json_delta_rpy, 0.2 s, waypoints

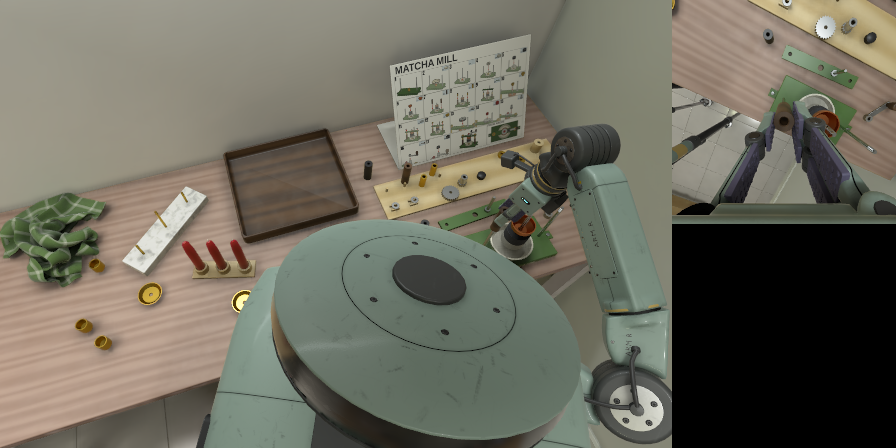R 505 -223 206, 11 13 -99, 78 -63 0, 19. Base. Camera 10 53 941, 50 8 -86, 14 -99 -1

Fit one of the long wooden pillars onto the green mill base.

{"arm": {"position": {"x": 0.0, "y": 0.0, "z": -19.0}, "rotation": {"roll": 0.1, "pitch": 0.0, "yaw": 0.0}, "grip": 0.12}}
